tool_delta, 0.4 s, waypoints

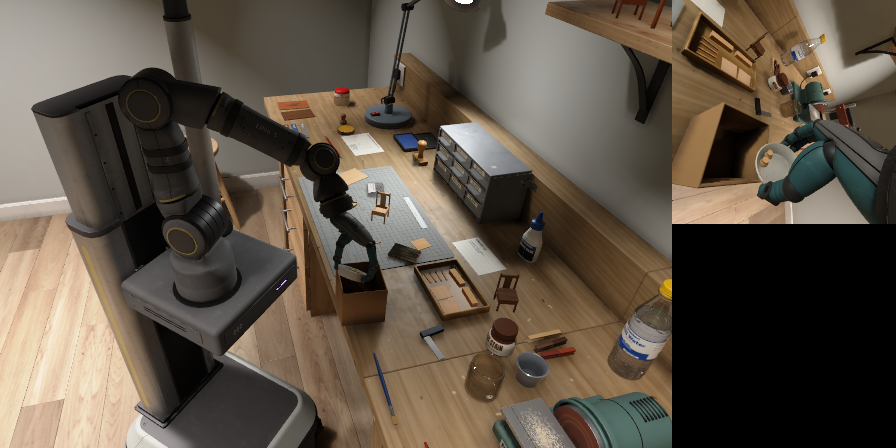R 37 617 678, -17 94 -28, 86 1 -51, 50, tips 13 9 105, 18 73 106, 3 71 105. Camera 750, 1 60 80, 100 -1 0

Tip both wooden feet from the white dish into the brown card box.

R505501497500462499485t500511499i500493500m500495499
